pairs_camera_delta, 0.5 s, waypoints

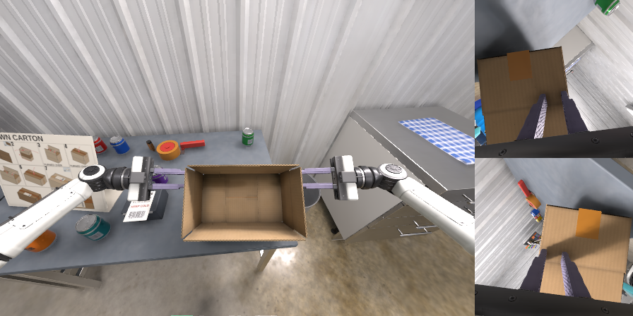R 183 68 513, -97 5 23, 1 98 -20, 30. L -152 70 513, 97 5 24, 0 -98 20, 30. Base. Head 0 46. Camera 1362, 0 -70 -72

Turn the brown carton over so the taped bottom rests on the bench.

R: position x=-5 y=+20 z=+66 rotation rx=-29.8 ry=+3.0 rz=+1.7 grip=+1 | L: position x=+7 y=+9 z=+76 rotation rx=-29.6 ry=-0.2 rz=+2.9 grip=-1 | base forward=+0 left=+0 turn_left=+0.0
